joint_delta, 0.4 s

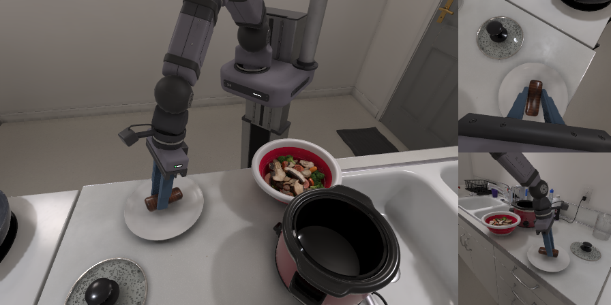R joints -14 41 91 -17 35 -131, 598 87 49, 30 -10 -95, -37 -93 -1, 34. Torso joints 874. Camera 776 443 537, -58 -44 -68, -60 80 -1

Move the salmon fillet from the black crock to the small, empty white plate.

R492547454487534512499
